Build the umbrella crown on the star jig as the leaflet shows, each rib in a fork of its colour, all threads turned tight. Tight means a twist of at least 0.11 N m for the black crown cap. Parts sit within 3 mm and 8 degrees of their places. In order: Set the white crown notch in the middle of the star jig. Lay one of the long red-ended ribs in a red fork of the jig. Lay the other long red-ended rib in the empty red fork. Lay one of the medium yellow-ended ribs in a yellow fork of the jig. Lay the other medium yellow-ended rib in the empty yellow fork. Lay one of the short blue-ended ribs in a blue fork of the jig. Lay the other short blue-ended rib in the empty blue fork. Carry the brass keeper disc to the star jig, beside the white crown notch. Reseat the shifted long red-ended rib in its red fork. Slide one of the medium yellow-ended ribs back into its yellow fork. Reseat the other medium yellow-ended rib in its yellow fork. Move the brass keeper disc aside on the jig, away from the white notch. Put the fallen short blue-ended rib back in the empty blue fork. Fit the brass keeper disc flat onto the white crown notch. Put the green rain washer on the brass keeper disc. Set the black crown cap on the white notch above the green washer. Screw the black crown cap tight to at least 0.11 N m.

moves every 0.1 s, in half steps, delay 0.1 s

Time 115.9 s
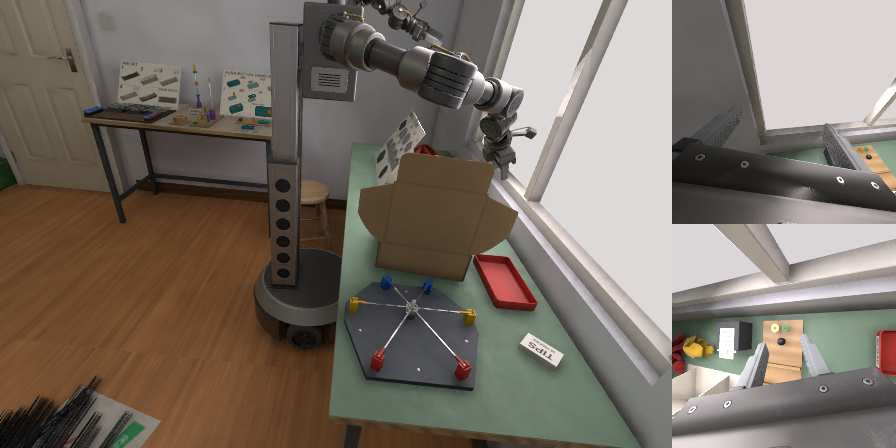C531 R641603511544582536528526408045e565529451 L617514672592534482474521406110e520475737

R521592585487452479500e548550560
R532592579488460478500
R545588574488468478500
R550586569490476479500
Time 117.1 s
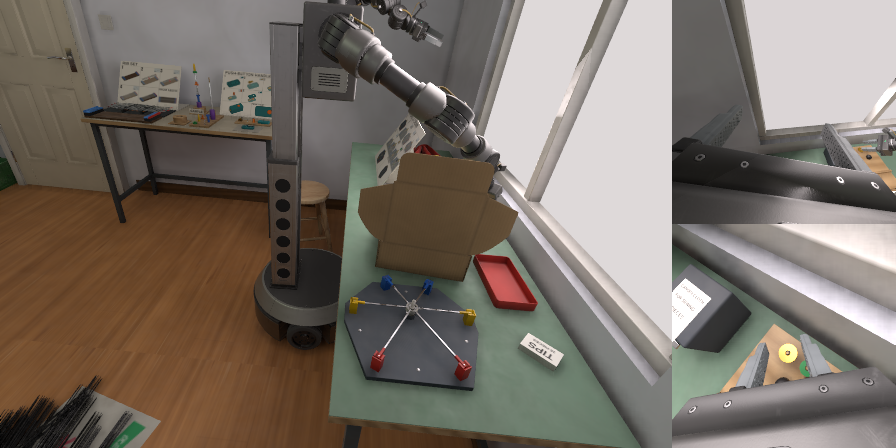C531 R655642539546577545570500428045e580553481 L617514672592534482474521406110e520475737

R501500499500500500500
hold
hold
R497518500
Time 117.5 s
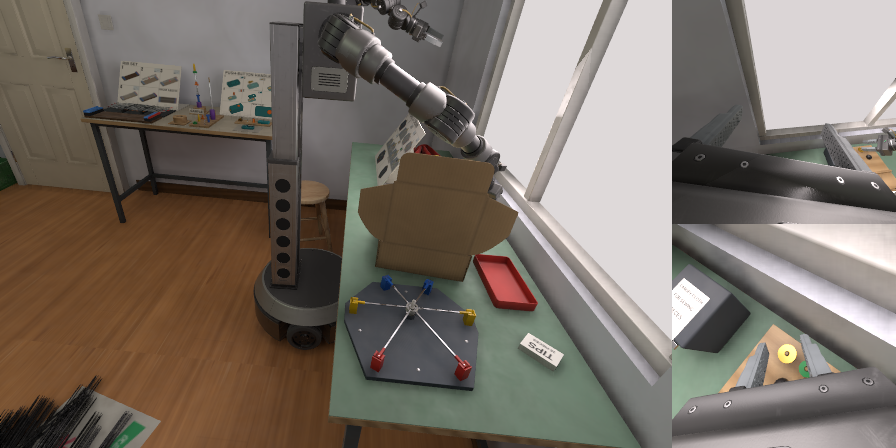C531 R656642539546577545570500428045e580553481 L617514672592534482474521406110e520475737

R496538501
R496546501
R500536500
R499526499
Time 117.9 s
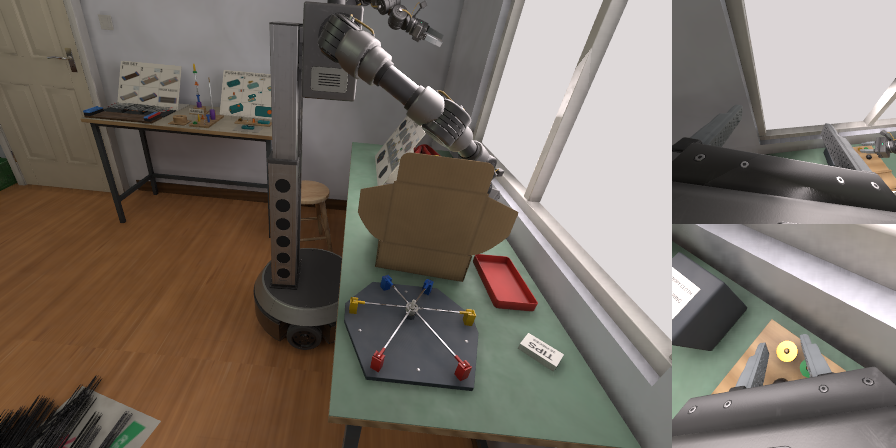C531 R655649539546577545570500428045e579558485 L617514672592534482474521406110e520475737

R499516501
hold
hold
hold
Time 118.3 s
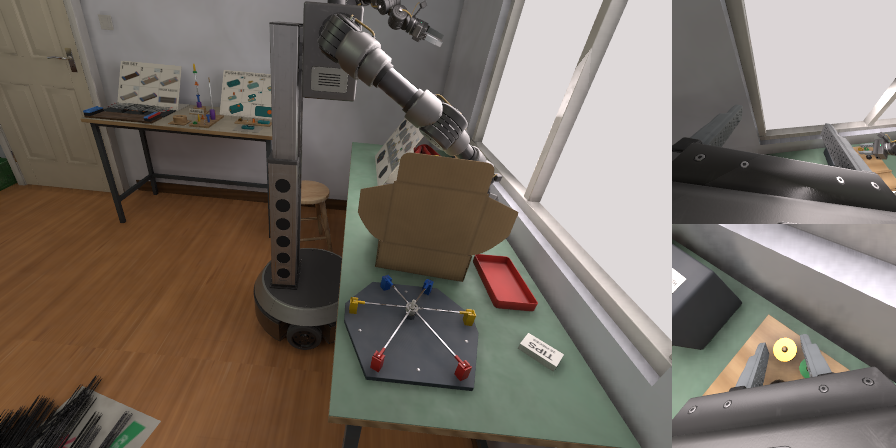C531 R655652539546577545570500428045e579560486 L617514672592534482474521406110e520475737

R500500500500500500460
R500500500500500500460
R500500500500500500460
hold
R499500499500500500469
hold
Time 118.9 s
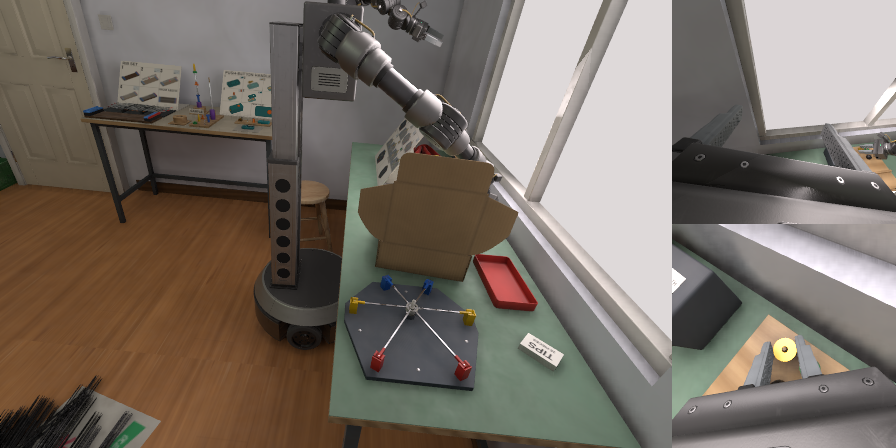C531 R655652539546577545570500428031e579560486 L617514672592534482474521406110e520475737

hold
R500500500
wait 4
R500484500
R499468499
R497446492499500499500
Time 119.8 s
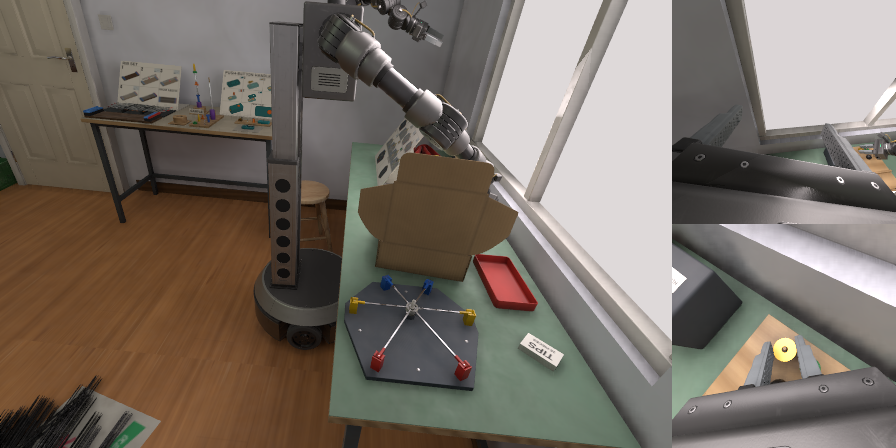C531 R655650539546577545570500428031e579558484 L617514672592534482474521406110e520475737

R491430480497498500500
R480418455493498502500
R469416434489498500500
R463416420486498500500
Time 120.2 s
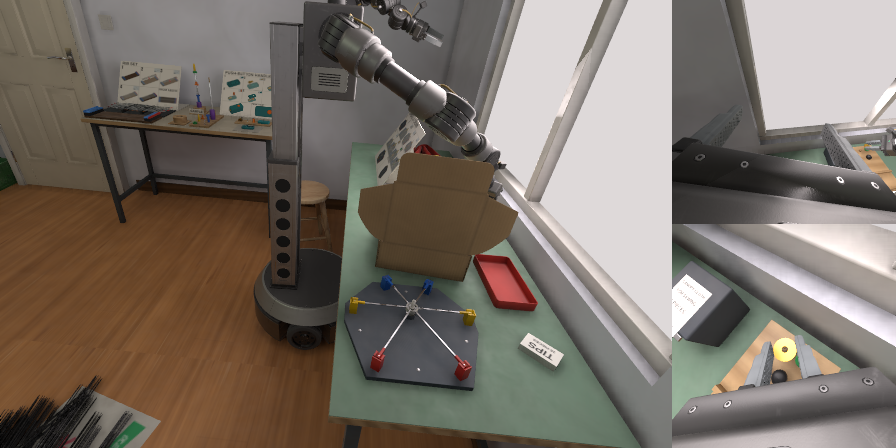C531 R652636533546578542570497429031e577546470 L617514672592534482474520406110e520475737

R462412413484498502500
R466410411483500503500e471414433
R470408413483502503500e468418441
R475406414483504503500e464426448
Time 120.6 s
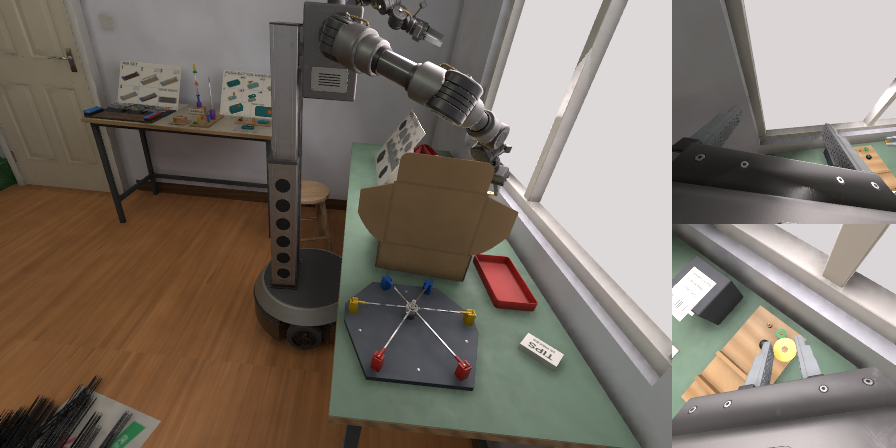C531 R645617515546583533570489430031e570529455 L617514672592534482474521406110e520475737

R478404414483506506500e461430454
R479404413483506506500e465428461
R479404413483508506500
R479404410483512506500
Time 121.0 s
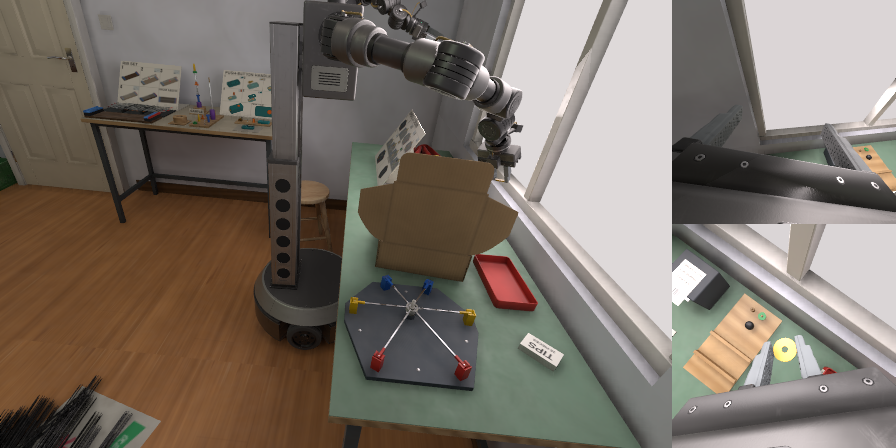C531 R640597497545587521568482429031e562515446 L617515672592534482474521406110e519476736

R482400410485514504500
R479406407483516503500
R477408406483516503500
R477410403485518504500
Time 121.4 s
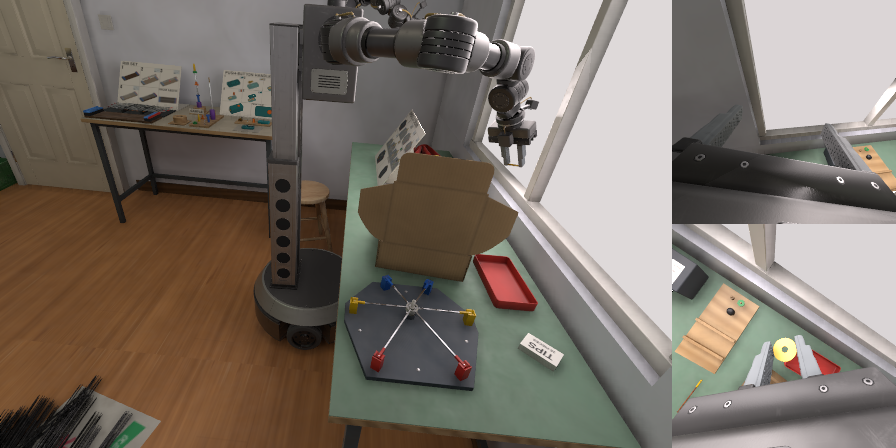C531 R635577478544589507561475424031e553505441 L617514672592534482474521406110e519475736

R475414400486520503500
R469422397487522502500e463466484
R463428392487524502500e453456482
R459438390489524500500e447458482
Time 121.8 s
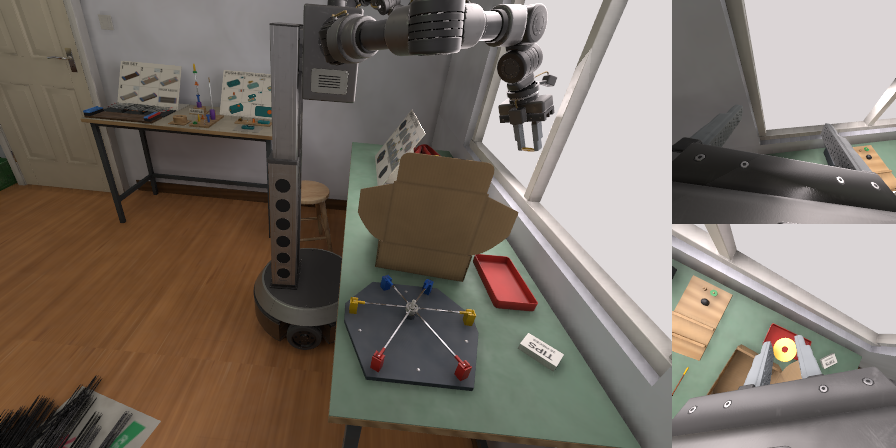C531 R629560458543590492550469419031e544497437 L617514672592534482474521406110e520475737

R450448388491524497500e436470480
R442462388493524496500e430496474
R436476391497522494500e427520471
R431492394500522494500
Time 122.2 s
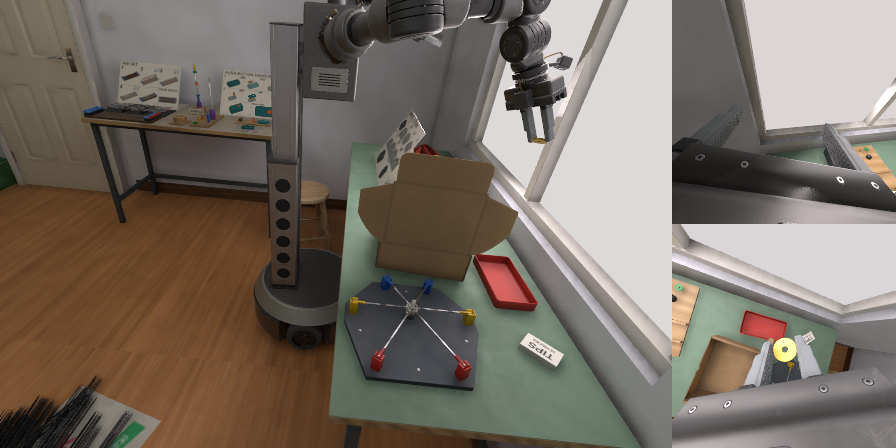C531 R618551435543588480535464414031e530496432 L617514672592534482474520406110e520475737

R429504403501520493500
R448508436501512496500
R471508469500506497500
R486506486500504497500
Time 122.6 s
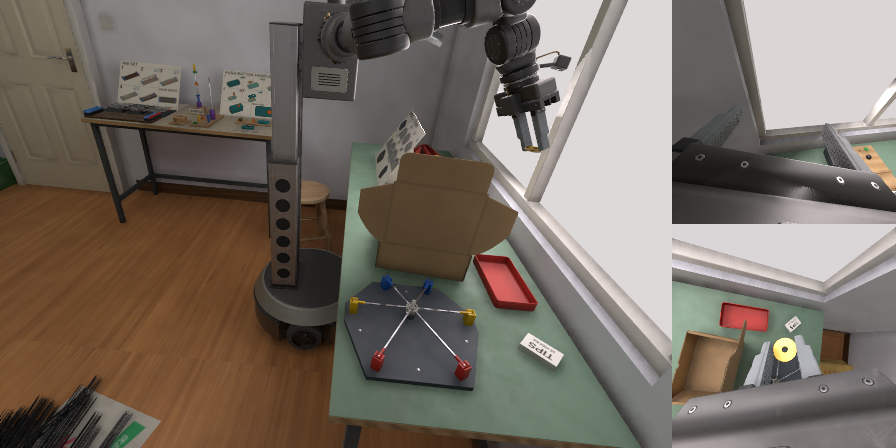C531 R605551418544587477524464410031e518504428 L617514671592534482474521406110e520475737

R489506489
R487506487501502499500
R484506485501504499500
R483508483
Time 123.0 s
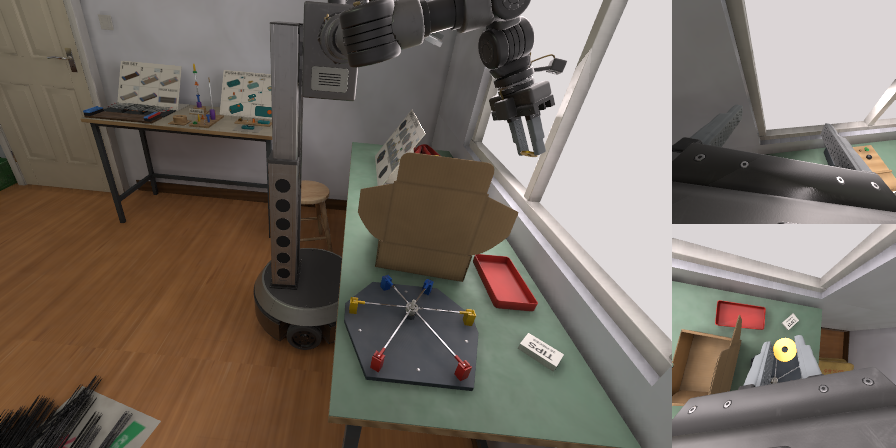C531 R603553416544586476522464409031e515507427 L617514672592534482474521406110e520475737

R486508486501502499500
R487508487503502497500
R489508489
R486508486501504499500
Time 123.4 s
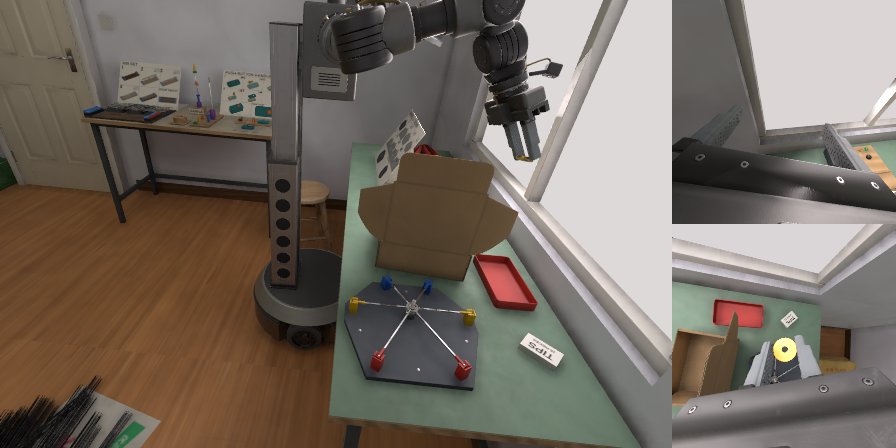C531 R600555412545586477520465408031e511510427 L617514672592534482474521406110e520475737

R461526471506508494500e456528496 Le500502500
R433550451511512491500
R411574442514514488500
R412584448514514486500
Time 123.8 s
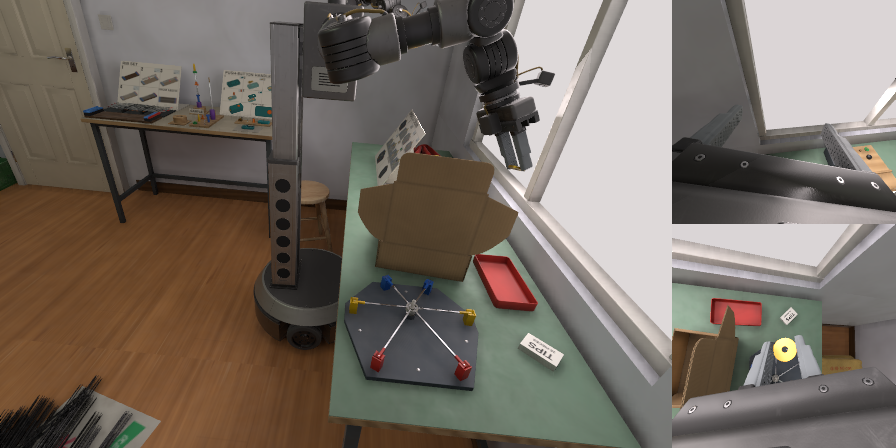C531 R590562406547586478512469406031e497517427 L618515672592534482474520406110e520475737

R425592466514514486500
R432598476514516486500
R442604485515516487500e424546524
R445610491515518487500e435552526
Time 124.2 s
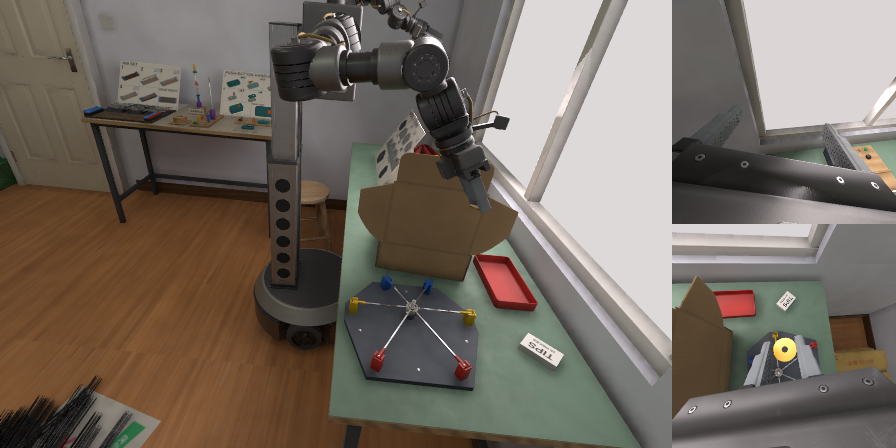C531 R575582399553583481499479402031e479526431 L617514672592534482474521406110e520475737

R452614495513520487500e447552526
R455616498513520487500e457556527
R459616499514522488500e465572533
R462620502513522490500e474586539
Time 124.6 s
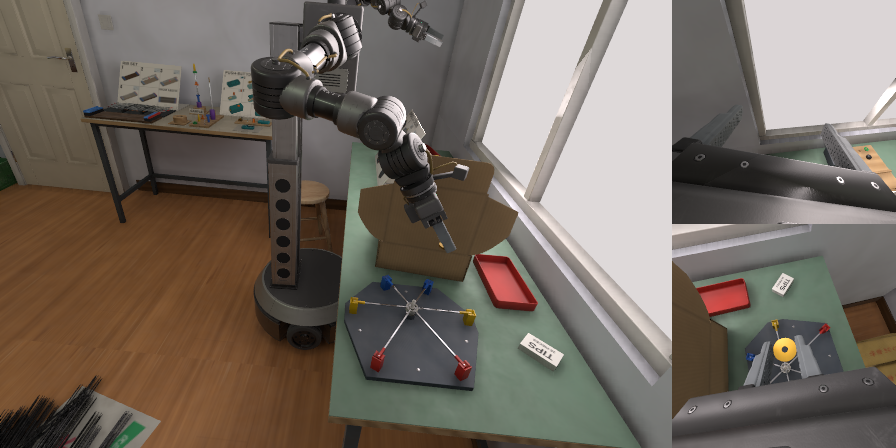C531 R565606398558580482484489402031e469539436 L617514672592534482474521406110e520475737

R469618503510522490500e482582538
R472608503508520491500e489580540
R480590503507514493500e499578538
R489570503e508570535
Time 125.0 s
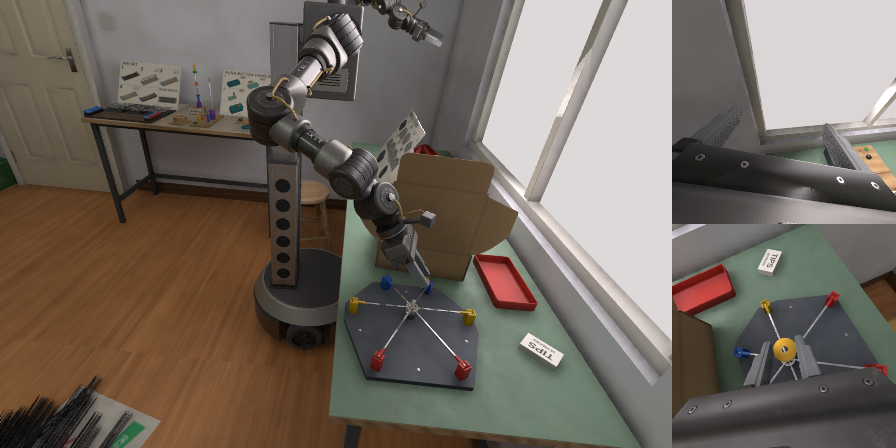C531 R559630399560577479469499405031e467556445 L617514672592534482474521406110e520475737

R497544500501502499500e512550525
R499528499e509532517
R500512500e506516508
hold
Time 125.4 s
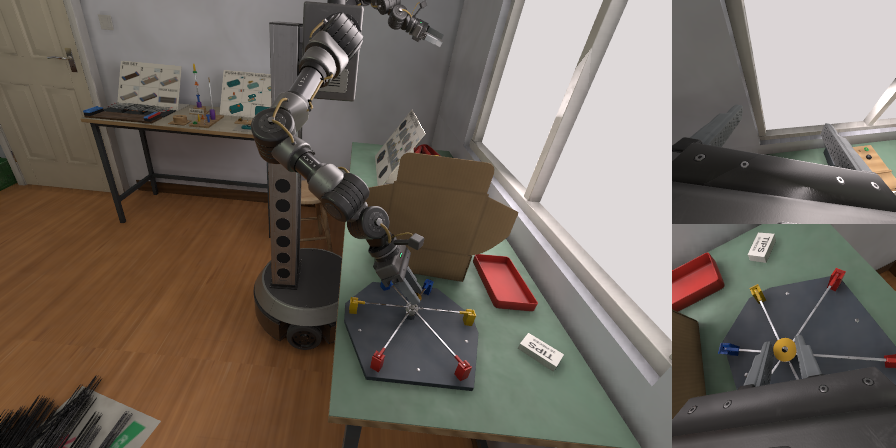C531 R558639399561576479468500405031e469564449 L617514672592534482474521406110e520475737

hold
hold
R500500500
R501502504
R504502507
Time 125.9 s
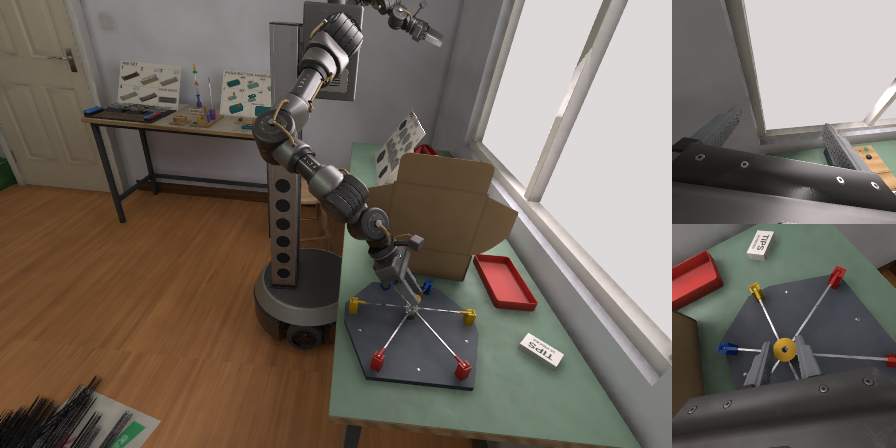C531 R558639399561576479468500405031e469564449 L617514672592534482474521406110e520475737

R503504506
R501508501
R500512500
R500512500e506516508
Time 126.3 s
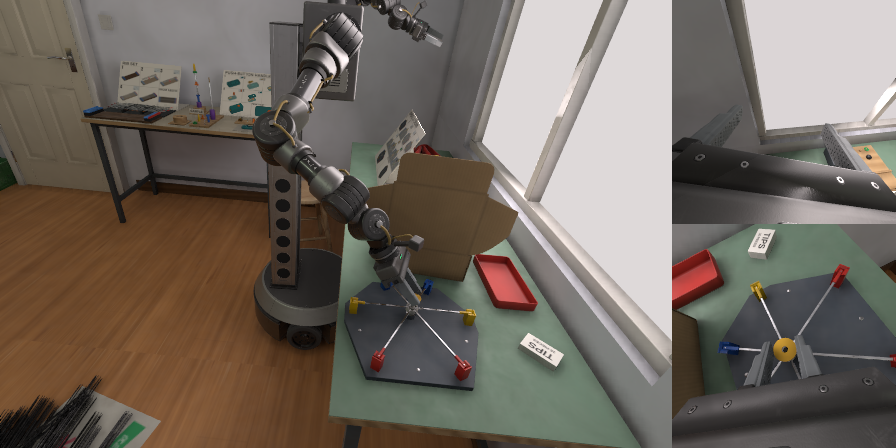C531 R559640400561576479468500405031e470565449 L617514672592534482474521406110e520475737

R499512501e506520511
R499512499e506520511
R499512499e507514507
R500510500
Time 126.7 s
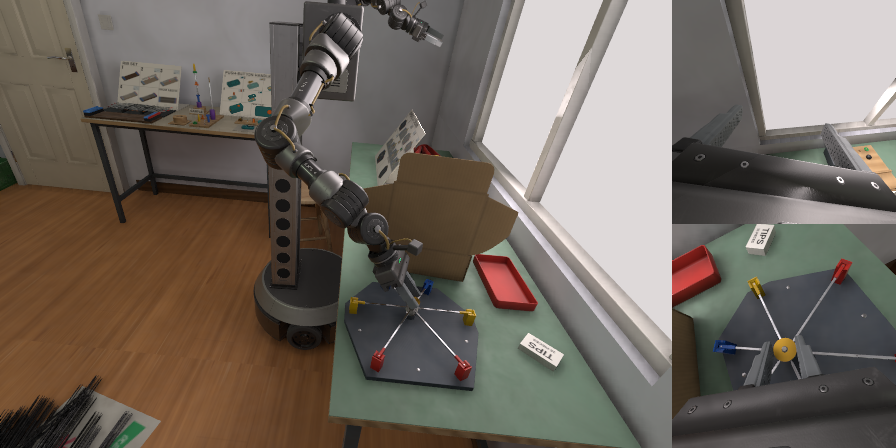C531 R559643400561576479468500405031e471569451 L617514672592534482474521406110e520475737

R500510500
R500512500
hold
hold
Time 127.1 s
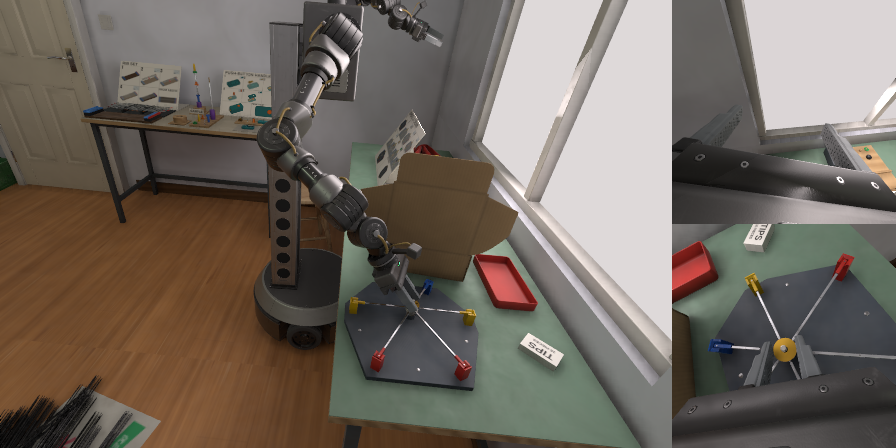C531 R559645400561576479468500405031e472570452 L617514672592534482474521406110e520475737

hold
R499500501501500501512
hold
hold
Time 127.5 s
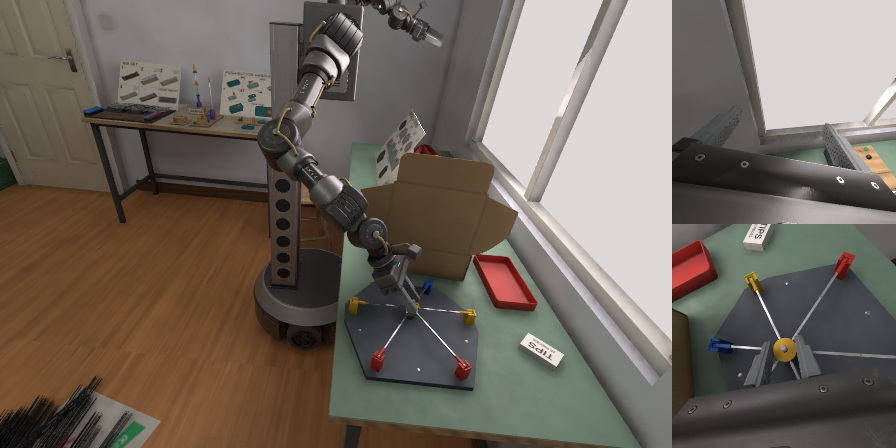C531 R559645400561577480468501405037e472569451 L617514672592534482474521406110e520475737

hold
hold
R500490500
R501476499
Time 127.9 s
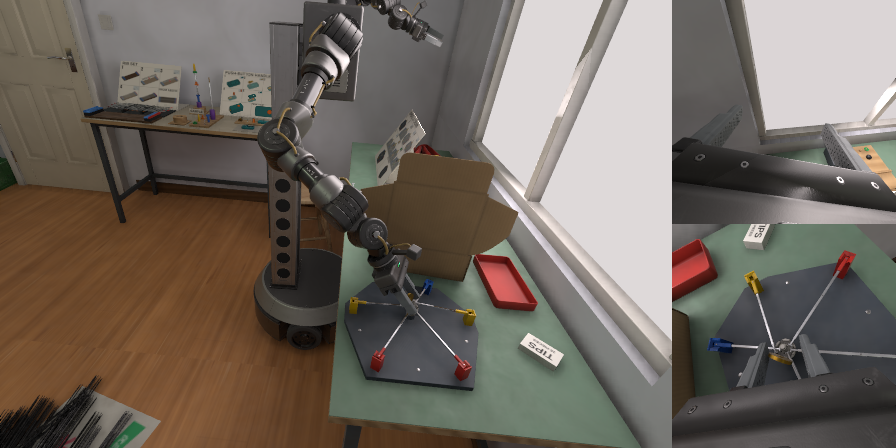C531 R558645400561577480468501405043e472569451 L617514672592534482474521406110e520475737

R503450500
R504426499500500500490e480470486
R510404496500496500500e484458479
R517388491499494501500e491446469
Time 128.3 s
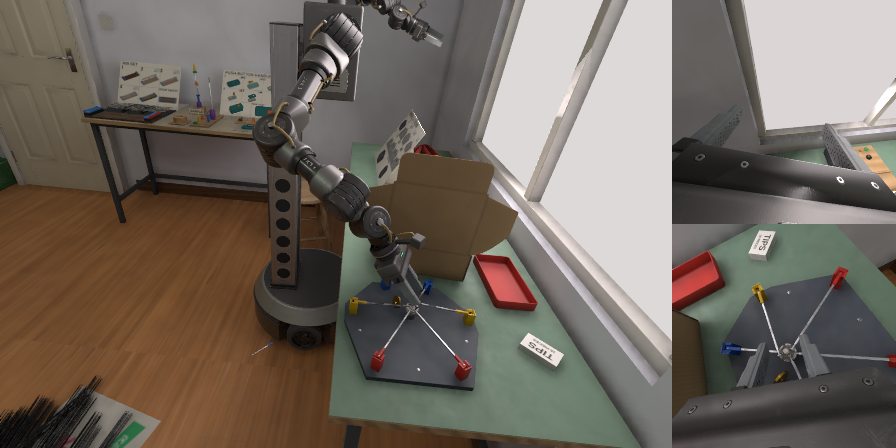C531 R559633400561577480468500405043e468563448 L617514672592534482474521406110e520475737

R525380491497492503500e502436460
R532380492497492503500e512434459
R542380497497492503500e523436459
R551380502496492501500e535438458
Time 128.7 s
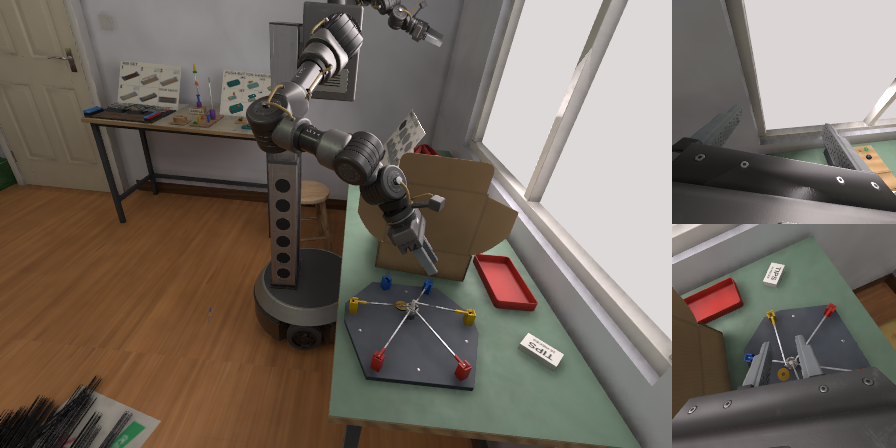C531 R564608398560577481473498404033e470549440 L617514672592534482474521406110e520475737

R561386509494492503500e546442461
R570390515496494504500e557440461
R575400520497496503500e567440462
R582410527497496503500e572438466
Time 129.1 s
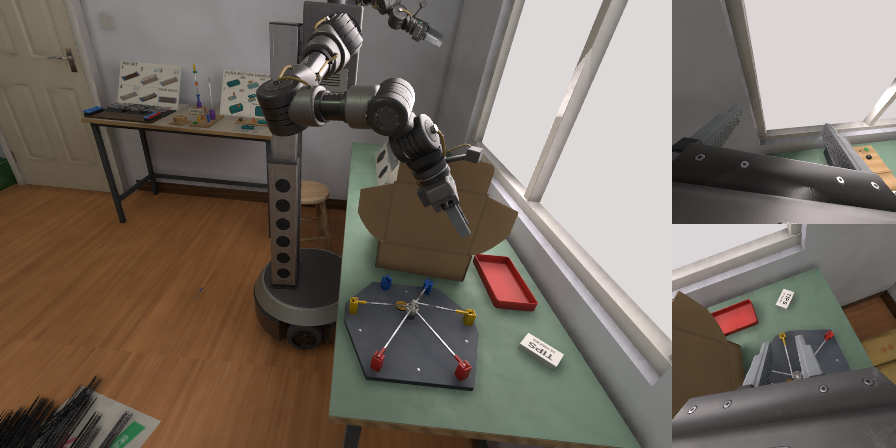C531 R577584399560578481478494403033e481537432 L617514672592534482474521406110e520475737

R590416534494496503500e579432471
R593424540494496503500e585428476
R594436550
R597446555497498503500
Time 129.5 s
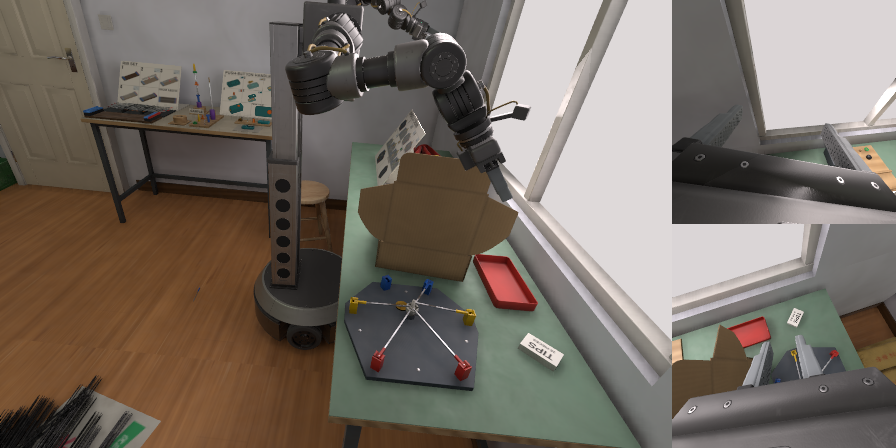C531 R596568407559579480480490402033e499522427 L617514672592534482474521406110e520475737

R596460562497498503500
R597470569497498503500
R593484579500498503500
R589498586500496503500
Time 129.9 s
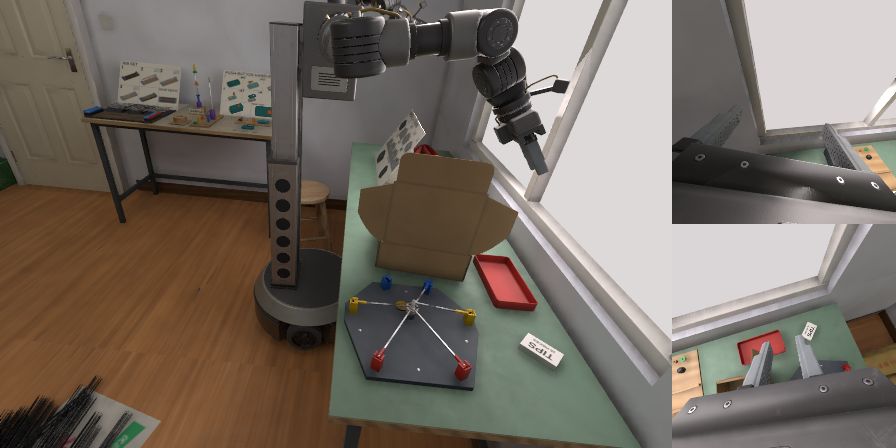C531 R616560420557579479481488403033e519506428 L617514672592534482474521406110e520475737

R582512594501496501500
R572526598501496501500e591462533
R561538601504494501500e584474534
R552548604506492500500e578488534
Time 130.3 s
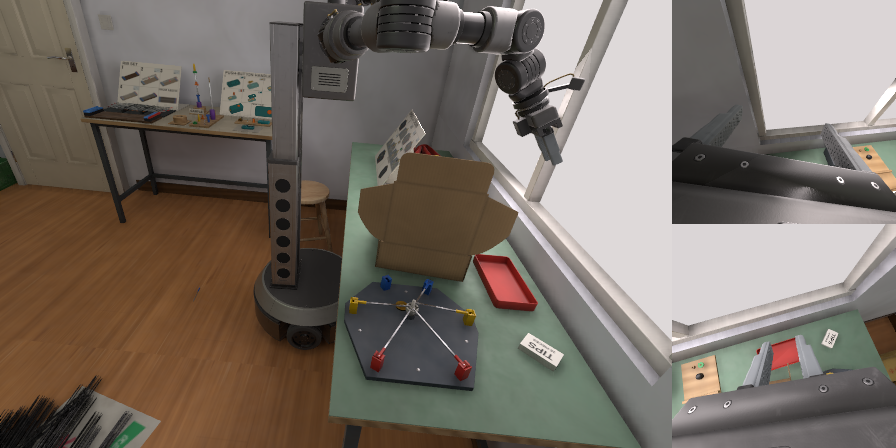C531 R632563440556581481484488402033e539497435 L617514672592534482474521406110e520475737

R544560607506492500500
R534568606506492500500
R527576607507490498500
R520580606507490496500
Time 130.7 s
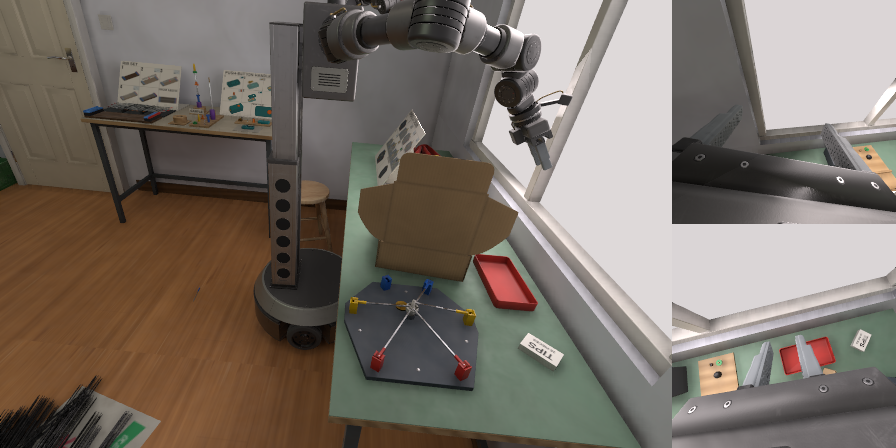C531 R641576462557581487489492401033e554500442 L617514672592534482474521406110e520475737

R514582603507490496500e560532536
R509584603507490496500
R507586602507492496500
R507588599506492494500
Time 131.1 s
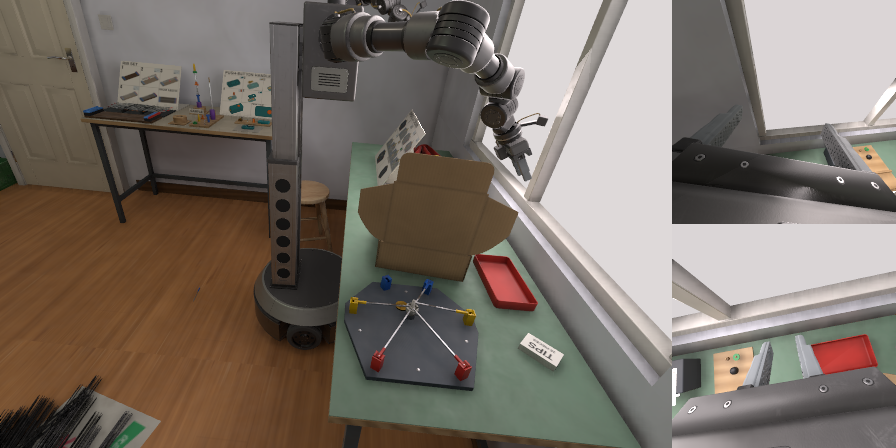C531 R644594484559580495496497400033e566508450 L617514672592534482474521406110e520475737

R508588597506492494500
R508588595504494496500e553560554
R511588595503496494500e555562567
R517586592503498494500
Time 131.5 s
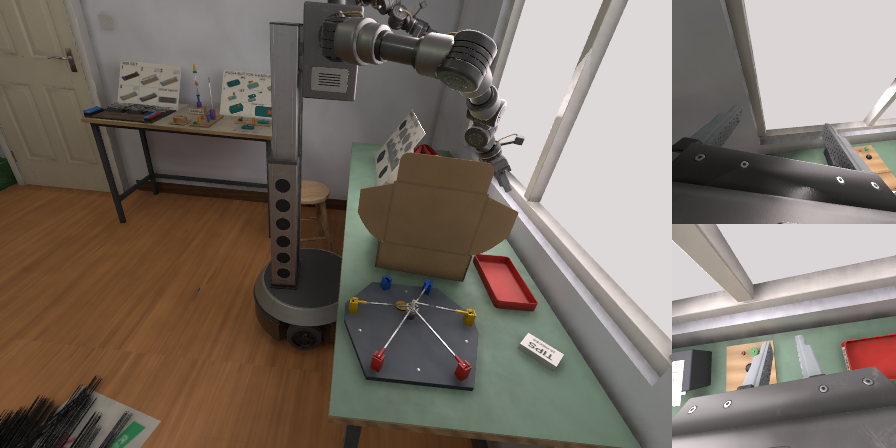C531 R646613504562578500501500400033e578521462 L617514672592534482474521406110e520475737

R522584589503500494500
R530580584501502496500
R532576570499504496500
R526576553497504497500
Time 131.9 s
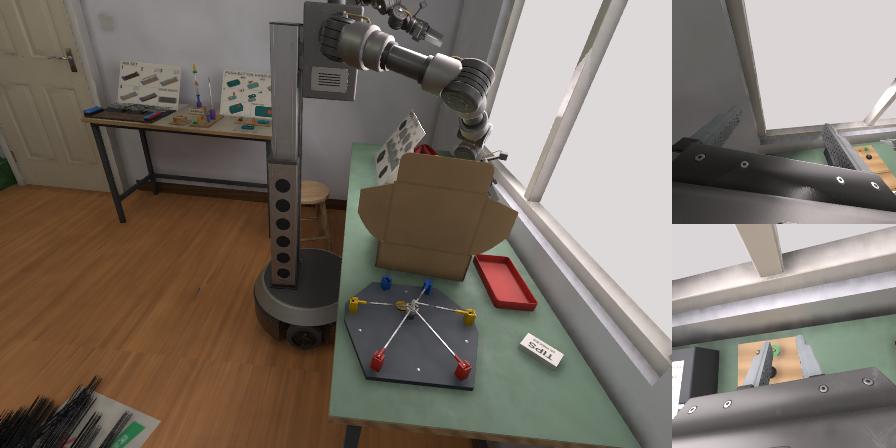C531 R652630522565576501500501400033e586536480 L617514672592534482474521406110e520475737

R517562531499504499500
R509544511
R503522500
R500508497
